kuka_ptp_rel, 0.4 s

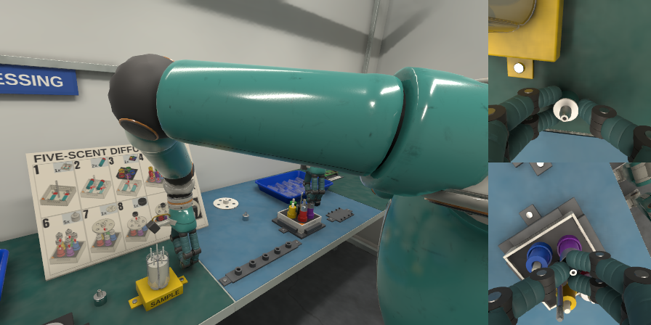R joints 92 54 -88 104 -85 73 96, 425 -130 102, -6 4 -100, -88 48 7, 0, tips 0 -8 143, 12 5 143, -12 6 143. L joints 93 59 -112 83 -72 57 36, 489 298 19, -7 -1 -100, 100 4 -7, 13, tips 0 15 144, 12 -15 146, -12 -16 146. Torso joints 485. Base. Camera 2 522 436, 74 -61 -28, -63 -78 5

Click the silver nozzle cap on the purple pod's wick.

R: PTP_REL {A1 0.53, A2 0.49, A3 0.41, A4 0.45, A5 0.65, A6 0.62, A7 0.02}
R: SET_thumb({thumb_x 0.0, thumb_y -1.1, thumb_z 1.4})
R: SET_middle({middle_x 0.0, middle_y 1.6, middle_z 1.0})
L: PTP_REL {A1 -0.05, A2 0.08, A3 -0.10, A4 0.28, A5 -0.11, A6 -0.14, A7 0.17}
L: GRIP(0.0)
